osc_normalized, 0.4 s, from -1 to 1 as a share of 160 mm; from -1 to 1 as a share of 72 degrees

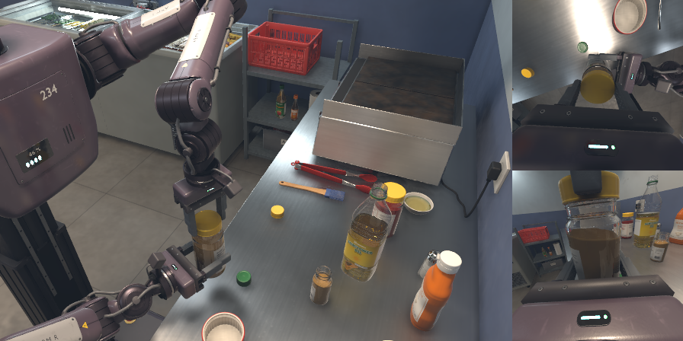R 405 114 1005, 40 92 0, 92 -40 0, 68. L 401 99 1107, 0 0 -100, -42 -91 0, 63. Camera 725 -379 1693, -32 72 -62, 91 41 1

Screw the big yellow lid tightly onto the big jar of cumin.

[0.000, 0.000, 0.000, 0.000, 0.000, 0.000, -0.06, -0.001, -0.003, -0.043, 0.000, 0.003, -0.022, -0.07]
